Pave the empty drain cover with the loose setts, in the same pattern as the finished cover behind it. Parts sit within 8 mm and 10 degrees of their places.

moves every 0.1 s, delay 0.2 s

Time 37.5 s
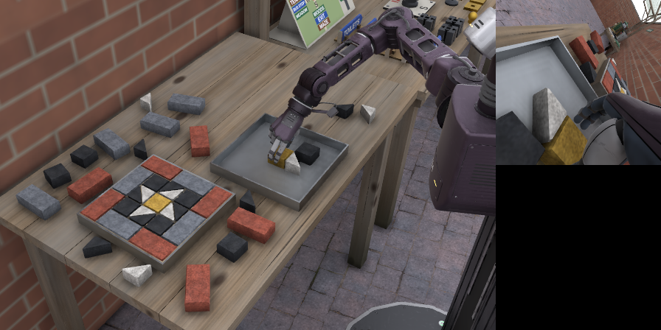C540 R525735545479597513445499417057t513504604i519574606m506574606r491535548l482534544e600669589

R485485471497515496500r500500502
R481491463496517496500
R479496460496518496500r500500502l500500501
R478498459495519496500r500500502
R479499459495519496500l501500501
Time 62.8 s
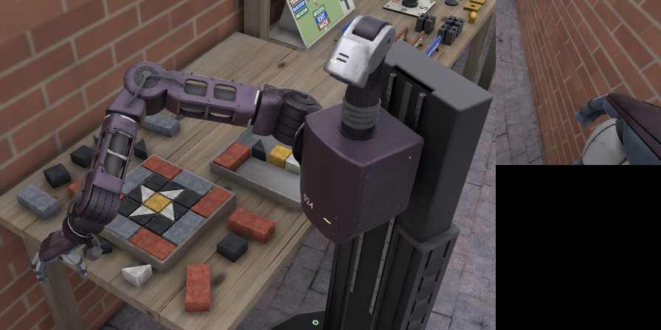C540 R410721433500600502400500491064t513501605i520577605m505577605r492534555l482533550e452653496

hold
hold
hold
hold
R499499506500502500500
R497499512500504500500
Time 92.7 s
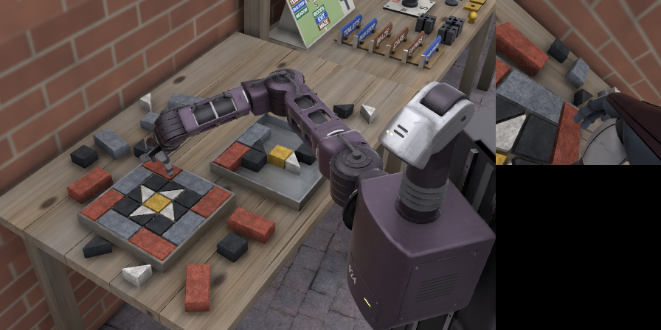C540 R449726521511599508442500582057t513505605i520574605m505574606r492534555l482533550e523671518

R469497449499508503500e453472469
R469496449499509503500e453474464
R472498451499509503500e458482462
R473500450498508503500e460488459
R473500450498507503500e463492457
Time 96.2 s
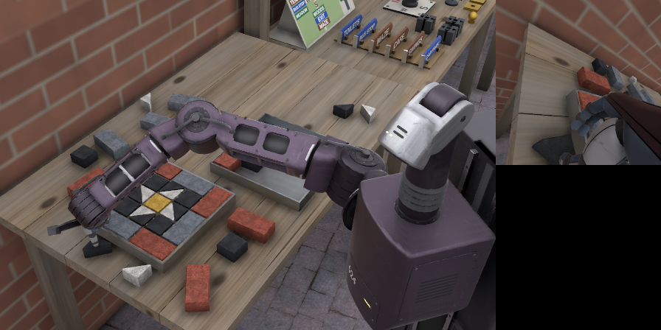C540 R416733469501600500471500596032t513518604i519563605m505563605r492534555l482533550e480662474

R501515499500501501500
R501515499
R501508499
R501503499
hold
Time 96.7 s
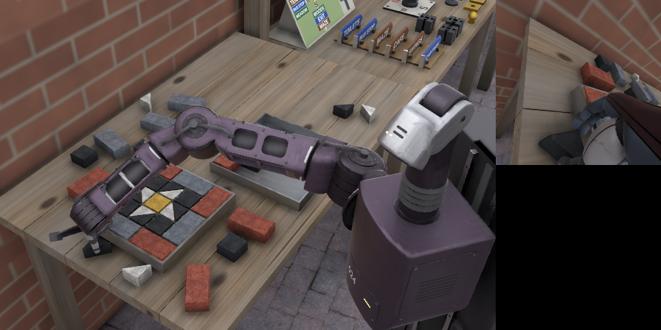C540 R416738469500600500472500596036t513515604i520564605m505564605r492534556l482533550e479665473

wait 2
Rt500504500i500495500m500496500
hold
Rt500504500i500495500m500496500
Rt500503500i500495500m500496500
Rt500503500i500495500m500496500
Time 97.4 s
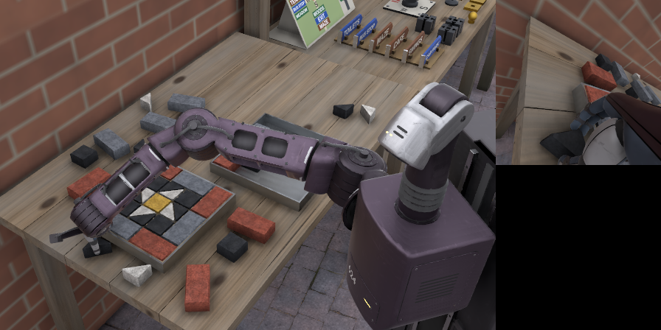C540 R416738468500600500472500596030t513518604i520560605m505561605r492534556l482533550e479665473

Rt500501500i500499500m500499500
Rt500507499i500498499m500499499r500500499l500500499
Rt501512497i499496498m500496498r500500497l501500498
Rt501513497i499494498m500495498
Rt501513497i499493498m500493498l501500498
Rr500500498l501500498
Rr500500498
Rr500500498l500500498
R501498500
R501492500r500500498l500500498
R501485499
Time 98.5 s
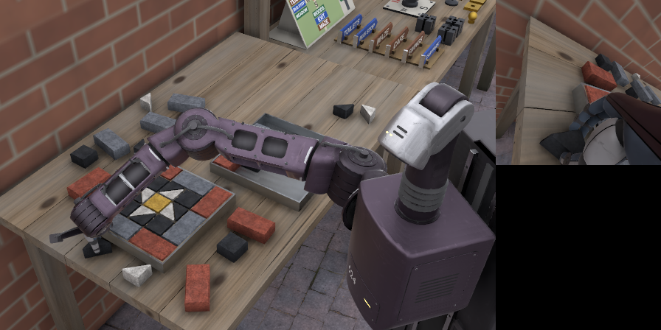C540 R416738468500600500472500596024t513521604i520557605m505558605r492534551l483533546e479665473

R502475499i499494499r500500498l500501498
R503469502500499500500e505482508
R511470515500495500500e513479524
R521477529500490500500r499501499l500501499e524481542
R530487541500486500500e533489554
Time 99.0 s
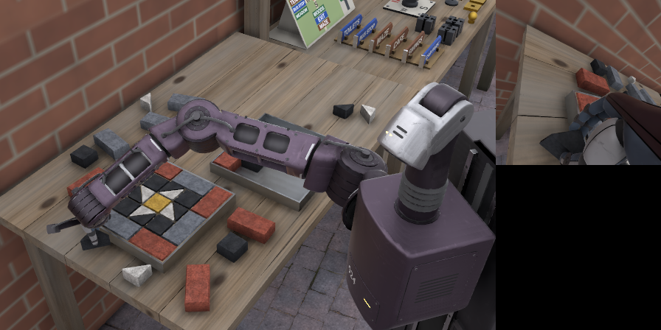C540 R416730469500600500471500596024t513520604i520557605m505558605r492534549l482534544e480661475

R533494545500485500500
R534498546500485500500
R533499545500486499500r500501499l500501500
R534500545500487499500e553530548
R534500545500488500500e557536542
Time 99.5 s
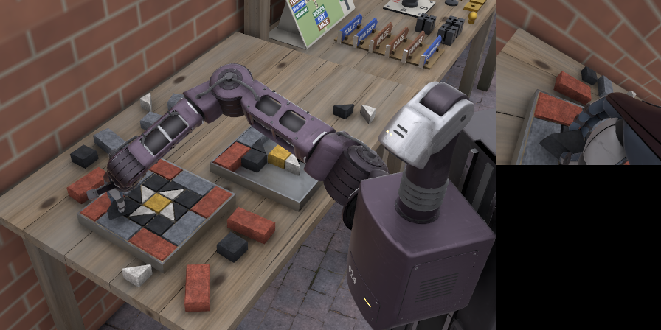C540 R430724488500600500451500587024t513520604i520557605m505558605r491534548l482535543e498657500

R534500548500490500500
R533499548500491500500
R534499546500493500500e552522519
R535499546501495500500
R537499545
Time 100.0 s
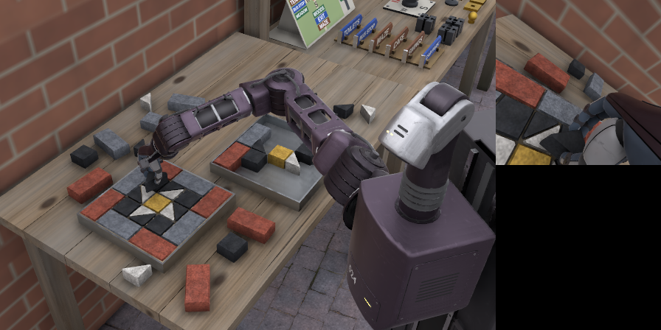C540 R447724511500600499434501576024t513520604i520557605m505558605r492535547l482535543e526672518

R537500543
R539500541500501500500e543505503
R540499540500503500500e541502501
R542499538500505500500e541505498
R544499535500507500500
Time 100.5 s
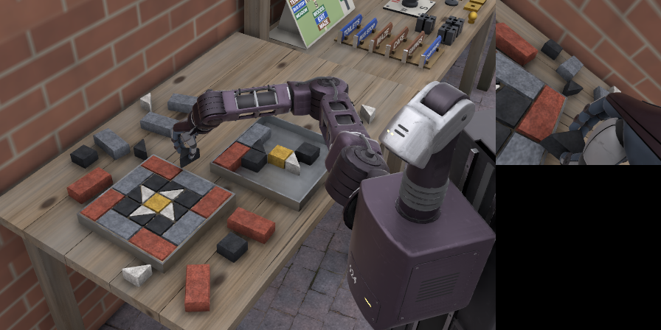C540 R465724533500600500431500573024t513520604i520557605m505558605r492535547l482535543e550679522

R546500531500509500500
R548500528501511499500
R551500524501513499500e537494492
R553499519500514500500e537492490
R555499515500515500500e538487488
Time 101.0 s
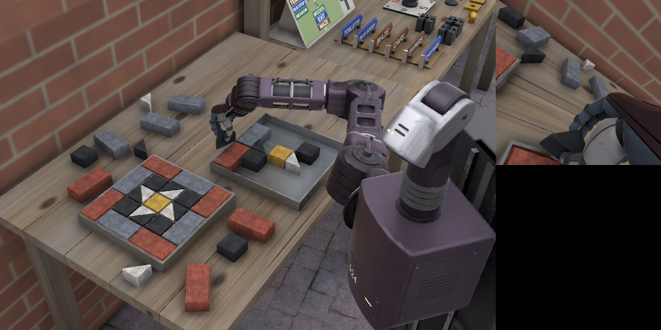C540 R488724551500600500441500581024t513520604i520557605m505558605r492535547l482535543e570680520

R554499511500516500500e537485486
R552500509500516499500e532487486
R548501508500515499500e529482486
R541503507500513499500e522485488
R532504505500511500500
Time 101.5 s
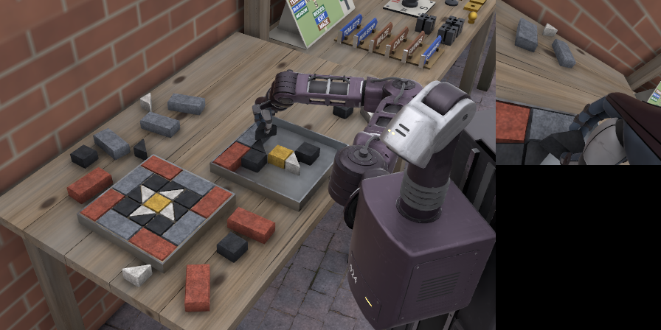C540 R516724558499600500464500593024t513520604i520557605m505558605r492535547l482535543e589674513

R521506502500508500500
R512507501500505500500
R505505500500502499500
R501501499
hold
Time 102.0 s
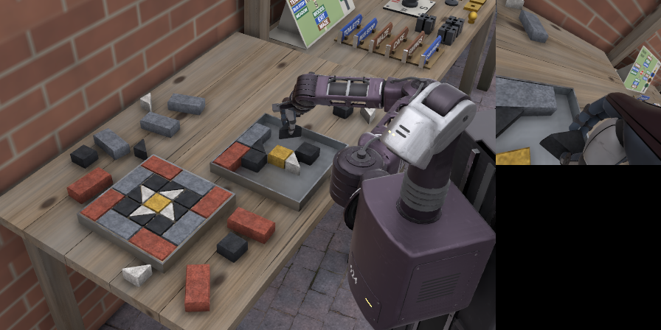C540 R531727561499600500480500598024t513520604i520557605m505558605r492535547l482535543e597672508

hold
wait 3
R498499499
hold
hold
hold
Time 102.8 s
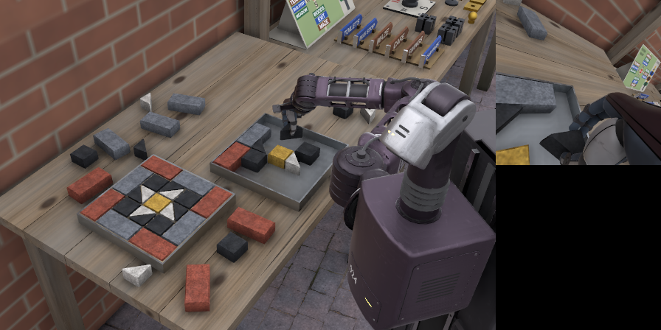C540 R531727561500600500481500598024t513520604i520557605m505558605r492535547l482535543e596672508

R499502497
R499505496e499496501
R499511497500501501500e497492503
R499515498e494491504
R499517499e492492505
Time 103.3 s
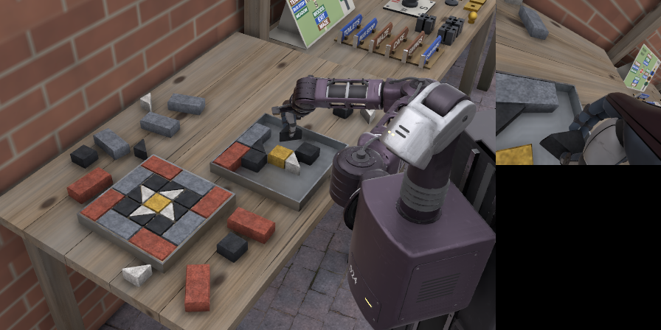C540 R531729560500600500481500598024t513520604i520557605m505558605r492535547l482535543e596671508

R500516499e492492505
R500512499e493492504
R500508499e495495503
R499505498e497498502
hold
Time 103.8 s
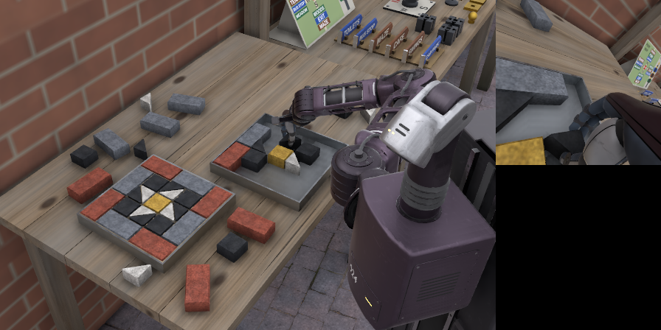C540 R531737560499600500482500598024t513520604i520557605m505558605r492535547l482535543e593667510

hold
R500499499
hold
Rt501506499i499497499m500497499
Rt500501500i500499500m500499500e496495502
R499498499t500498500i500502500m500502500
Rt500496500i500504500m500504500e496491502
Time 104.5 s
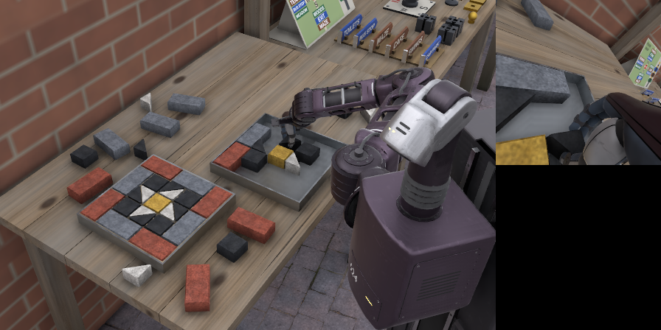C540 R530737560499600500482500598025t513520604i520557605m505558605r492535547l482535543e593666511

R499495499t500490500i500512500m500511500r500500501l500500501e495489502
R500490499t500483500i500520500m500519500r500499505l500498504e495483501
R499483498i500515500m500514500r500500504l500499503e494476500
R499475498r500499502l501498504
R499470499r500500502l501499503
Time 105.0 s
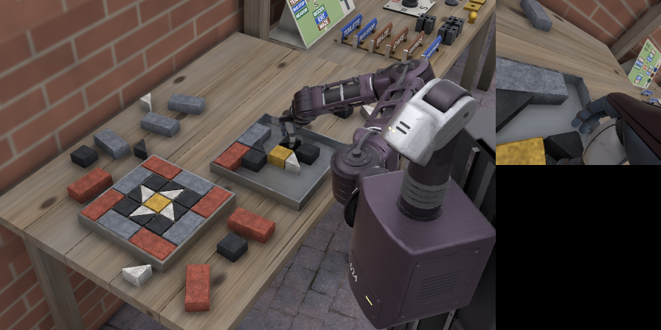C540 R531735560499600500482500598048t513510605i520570606m505570605r492535549l482535544e591661511

R500469499
R500476499r500500502
R499486499r500500502l500500502
R499496499
Rr500500502l500500501
